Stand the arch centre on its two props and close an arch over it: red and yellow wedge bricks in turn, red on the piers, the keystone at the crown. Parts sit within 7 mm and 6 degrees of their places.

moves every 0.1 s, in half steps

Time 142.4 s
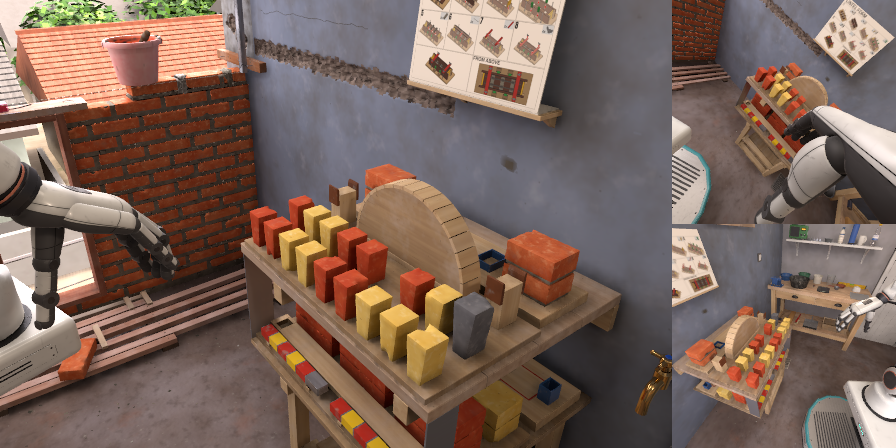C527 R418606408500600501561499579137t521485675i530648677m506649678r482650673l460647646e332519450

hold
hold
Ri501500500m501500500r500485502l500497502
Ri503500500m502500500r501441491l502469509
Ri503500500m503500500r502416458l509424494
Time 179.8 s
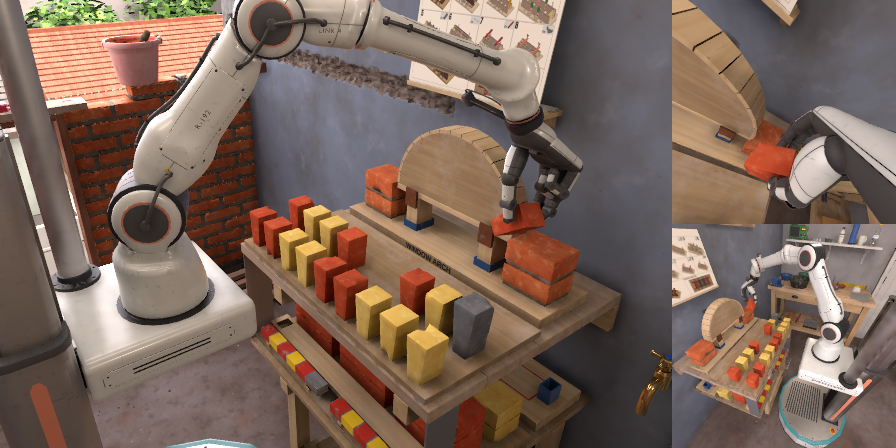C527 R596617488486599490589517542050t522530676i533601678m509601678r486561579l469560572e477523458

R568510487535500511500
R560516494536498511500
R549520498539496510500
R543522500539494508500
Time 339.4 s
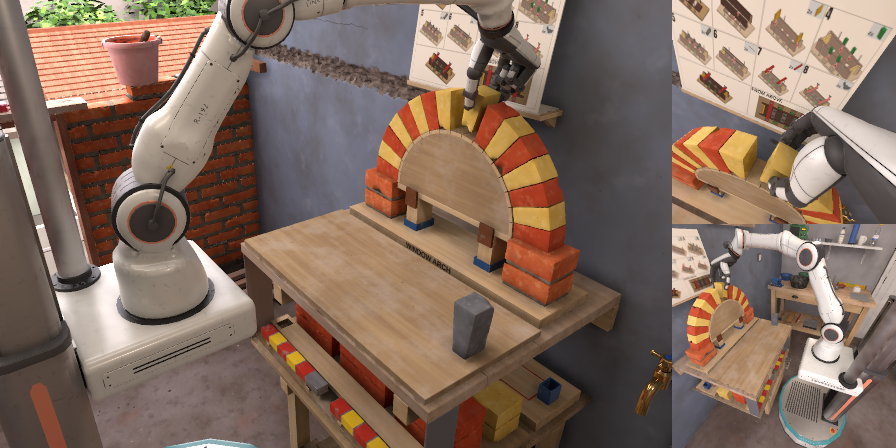C527 R580573541482595526581500558050t521531676i533602678m509602677r486561579l469560572e472520465

hold
R504508493
R506516489
R506518489502500502500
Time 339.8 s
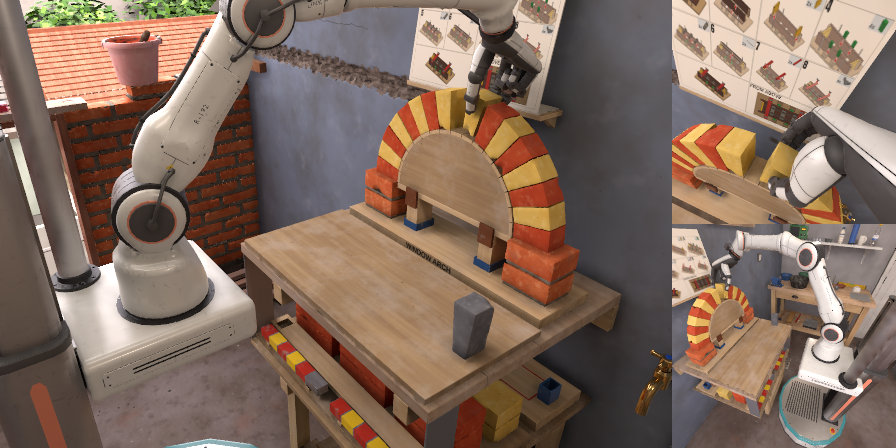C527 R581575540482595526581500558050t521531676i533602678m509602677r486561579l469560572e472520465

R504512493
R501506494
R501502494
hold
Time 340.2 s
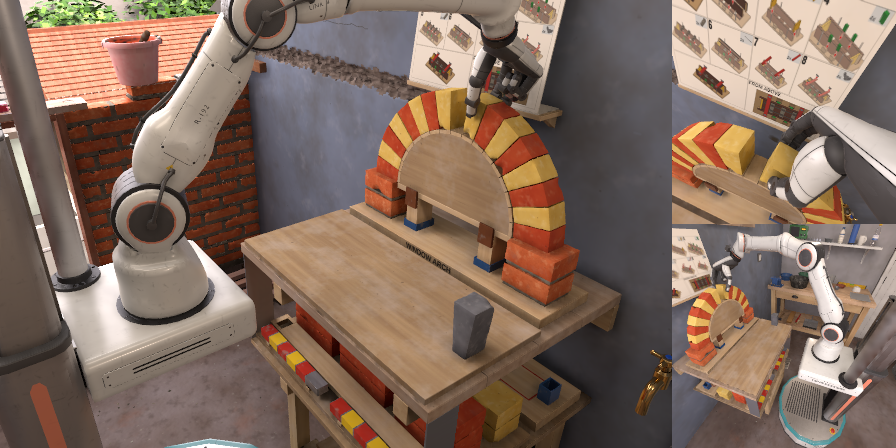C527 R582577540481595526581500558050t522531676i533602678m509602677r486561579l469560572e473521465

hold
hold
R498504498t502518497i499491499m499492498
Rt501500500i500499500m500499500
Rt500499500i500501500m500501500
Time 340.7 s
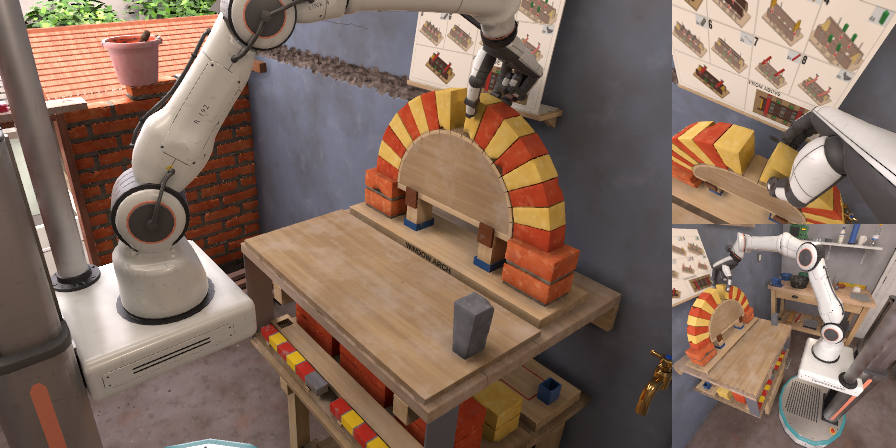C527 R581577539482595526581500558052t522529677i533603678m509602678r486561579l469560572e472521464

Rt500499500i500502500m500502500
Rt500499500i500502500m500502500
R501498496t500498500i500503500m500503500
R506480491500500498500t499492500i500508500m500508500r500498505l501498505
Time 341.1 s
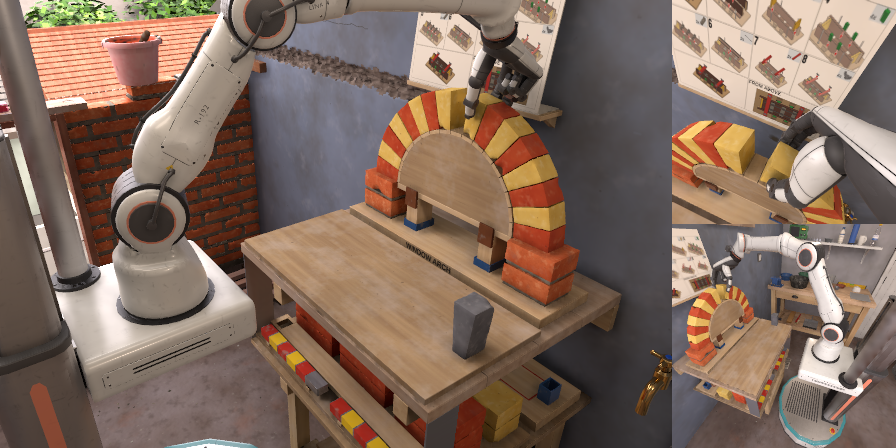C527 R581577539481595526581500558058t522527677i533606678m509606678r486561579l469560572e472521464

R510462482i500506500m500506500l500498504
R515452464499500494500t500496500r500497510l501497508
R521454447498502491500r500499506l500499505
R516466428498502491500r500500505l500500505
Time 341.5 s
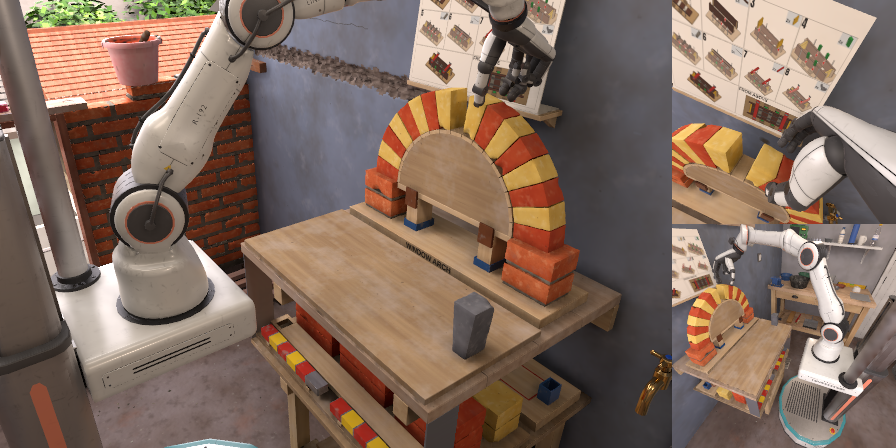C527 R585567531487596525582496557068t521521677i533611678m509611678r486558589l469557580e472520462

R511486413496500491500r500500503l500500502
R501506402495500493500r500500503l501500502
R491524400495500495500r500500503l501500502
R484538397493500496500r500499502l501500502
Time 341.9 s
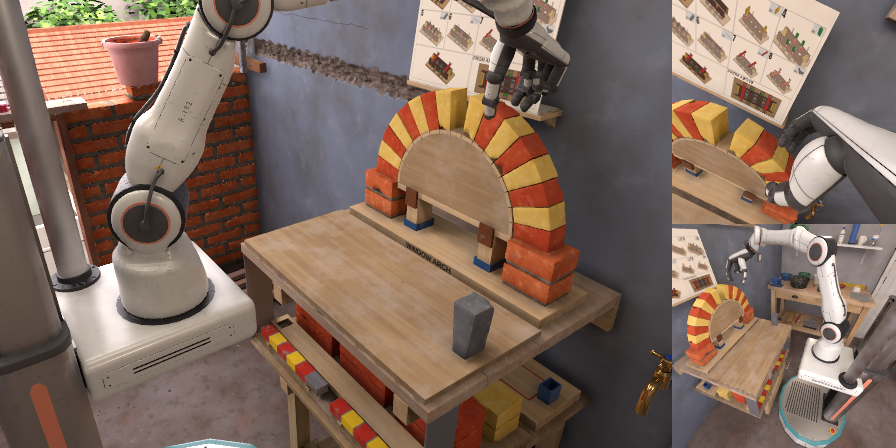C527 R585570510492597522582494557068t522522677i533611678m509611678r486558592l469557583e466516456

R479546400492500498500r500499502l500499502
R478554408492500500500
R477560412492500498500l501499501
R476566418492498498500
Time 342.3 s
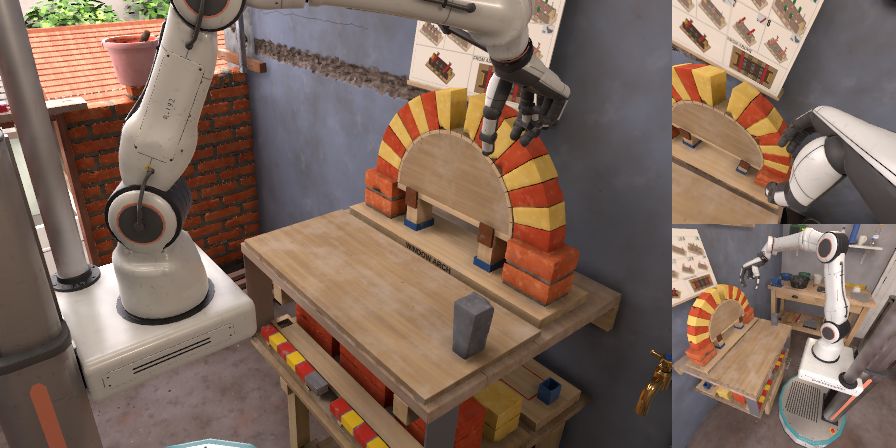C527 R580582491494598518582495558068t522522677i533611678m509611678r486557594l470555585e459512450

R473570421492498498500
R474576427492500498500
R474580427492500498500
R475580432490500498500
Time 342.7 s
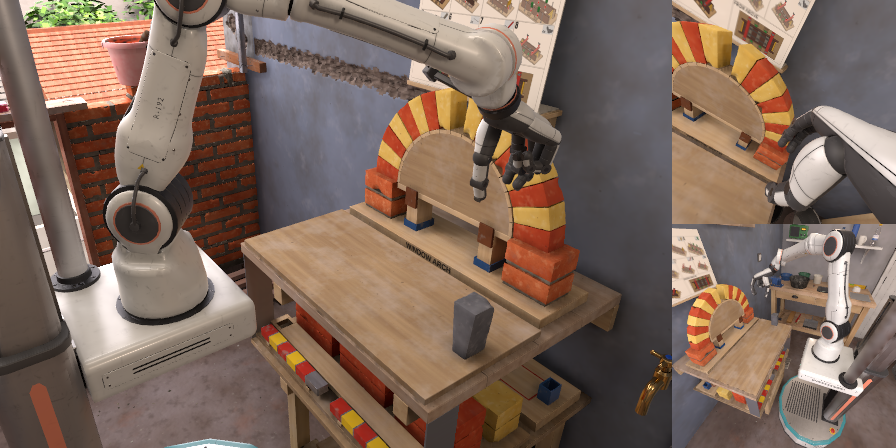C527 R574598475496599513581496558068t522522677i533611678m509611678r486557594l470555585e454510447

R473584433491500496500
R472584435491500496500
R472584435492500498500
R474586436492502498500
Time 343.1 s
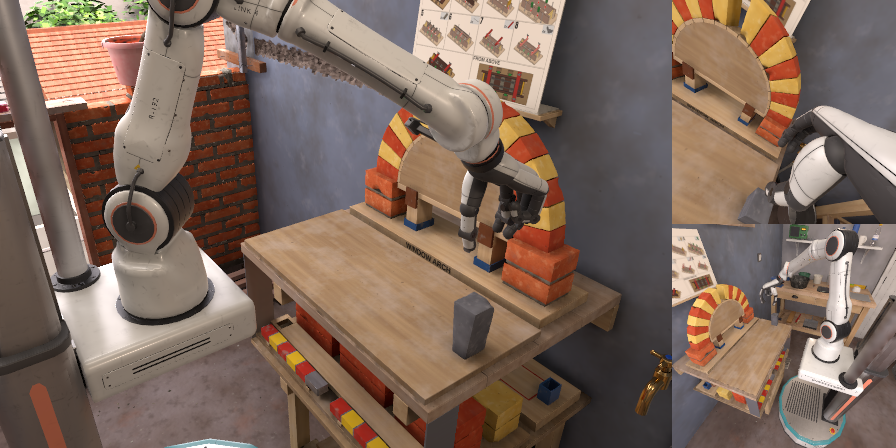C527 R568616461499600507581497558068t522522677i533611678m509611678r486557594l470555585e453510444

R475584440490502498500
R479574451490500498500
R483562462494500499500
R489546475496500499500
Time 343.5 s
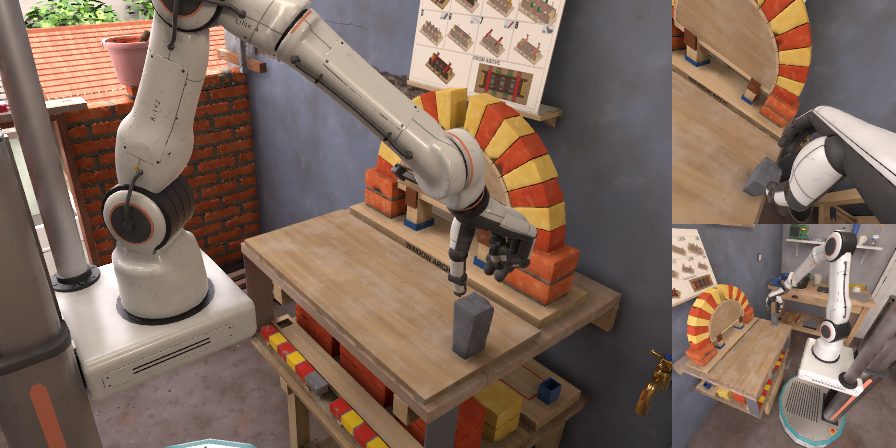C527 R564631451500600502582498558068t522522677i533611678m509611678r486557594l470555585e456511442

R496528487
R501516496
R500508498
hold
hold
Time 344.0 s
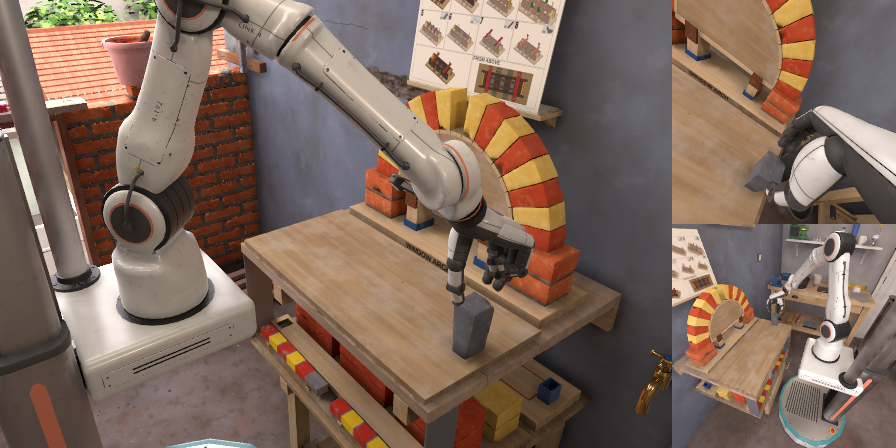C527 R564634450501600501582499558068t522522677i533611678m509611678r486557594l470555585e457511441

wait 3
R502502498
hold
R502502500
R502502500
hold
hold
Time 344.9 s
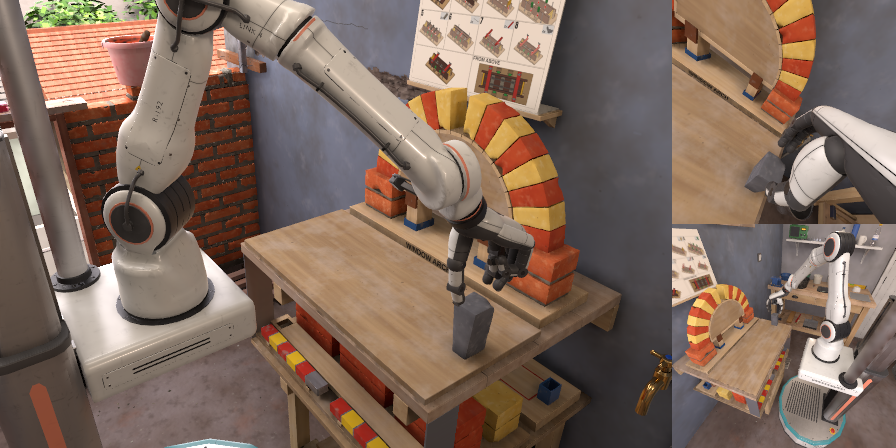C527 R564634450500600501582499558068t522522677i533611678m509611678r486557594l470555585e458511441

R500516498
R500534498500502500500
R501550496
R500554498t500503500i500497500m500498500
